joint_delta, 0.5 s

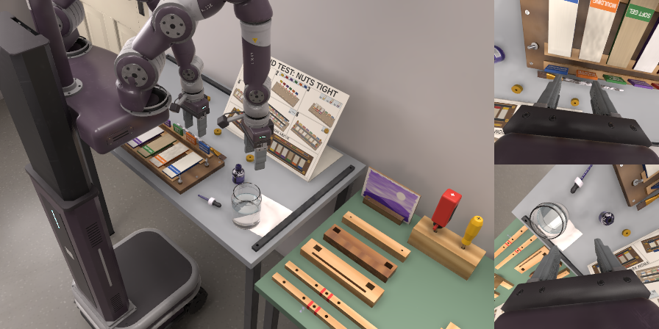R joints 50 39 4 134 0 4 -25, 241 -408 1003, 0 0 -100, 43 90 0, 66. L joints -54 38 44 82 0 16 54, 278 -109 917, 0 0 -100, 0 100 0, 55. Torso joints 854. Base. Camera -454 -1030 1828, 54 50 -68, 70 -72 2

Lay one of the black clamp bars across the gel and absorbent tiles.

L657499507508507488529503 B500500500
